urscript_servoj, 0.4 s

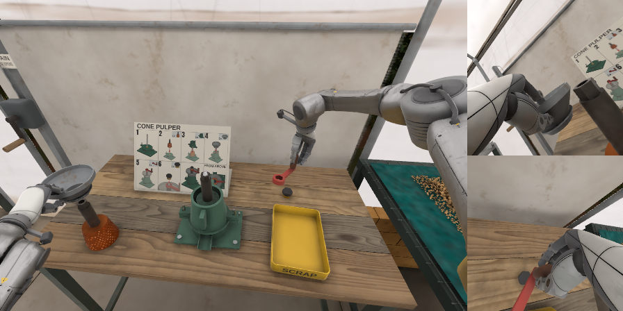R joints 90 53 -110 53 -75 63 -114, 758 -350 1042, -23 27 -93, 60 -71 -36, 19, tips 16 33 134, 25 68 136, 6 68 135, -11 63 132. L joints 6 38 -3 103 10 -26 29, 694 466 1024, 69 0 -73, -73 -1 -69, 0, tips 18 -45 133, 24 -57 135, 3 -56 135, -11 -59 130. Torso joints 822. Base. Head -9 36. Camera 144 -12 1537, 80 -12 -58, -15 -99 0
servoj([1.5779, 0.9267, -1.9157, 0.9163, -1.3177, 1.1025, -1.9971]) # right
rq_move(209) # right
set_thumb([0.016, 0.033, 0.134]) # right
set_index([0.025, 0.068, 0.136]) # right
set_middle([0.006, 0.068, 0.135]) # right
set_ring([-0.011, 0.063, 0.132]) # right
servoj([0.1081, 0.6696, -0.0567, 1.7909, 0.1792, -0.4575, 0.5102]) # left
rq_move(255) # left
set_thumb([0.018, -0.045, 0.133]) # left
set_index([0.024, -0.057, 0.135]) # left
set_middle([0.003, -0.056, 0.135]) # left
set_ring([-0.011, -0.059, 0.130]) # left
set_torso([0.822])
set_base([0.000, 0.000, 0.0000])
set_head([-0.1518, 0.6197])

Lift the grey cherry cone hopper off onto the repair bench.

servoj([1.5779, 0.9282, -1.9144, 0.9160, -1.3147, 1.1050, -2.0003]) # right
rq_move(244) # right
set_thumb([0.014, 0.048, 0.129]) # right
set_index([0.024, 0.058, 0.132]) # right
set_middle([0.006, 0.063, 0.133]) # right
servoj([0.1028, 0.4500, 0.0589, 1.5993, -0.0015, -0.3227, 0.4537]) # left
set_thumb([0.023, -0.084, 0.111]) # left
set_index([0.020, -0.034, 0.123]) # left
set_middle([0.005, -0.044, 0.129]) # left
set_ring([-0.011, -0.057, 0.130]) # left
set_base([0.000, 0.000, -0.0002])
